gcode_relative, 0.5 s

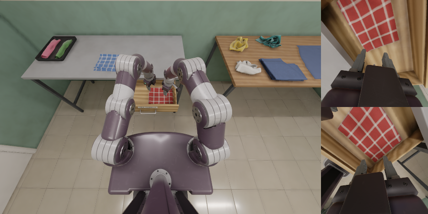R 525 -54 814, 12 2 -99, 84 -53 9, 50. L 578 78 810, 12 -3 -99, -82 56 -12, 50. Base. Head 0 62. Camera 8 0 1524, 47 0 -88, 0 -100 0

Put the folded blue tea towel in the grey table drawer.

T1 G91 G1 X-63.4 Y56.5 Z0.5 A0.2 B3.8 C-19.6 S53.3
T2 G91 G1 X-9.6 Y11.7 Z0.4 A1.7 B3.3 C-17.9 S53.1
